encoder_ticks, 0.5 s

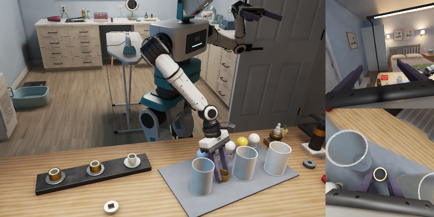R joints -66 130 24 96 -106 28 66, 538 -407 27, 40 -7 -92, -17 -98 0, 45. L joints 44 54 14 143 -104 75 30, 424 203 536, 84 -53 -7, -53 -85 3, 128. Torso joints 388. Base. Camera 800 -1173 735, -52 71 -48, 80 60 2
1302,3526,2316,3139,837,2368,2802,45,2543,2668,2211,3670,867,2899,2389,128,388,0,0,2048

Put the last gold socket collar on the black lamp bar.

1366,3512,2305,3165,887,2404,2758,38,2543,2668,2212,3670,868,2899,2389,128,388,0,0,2048
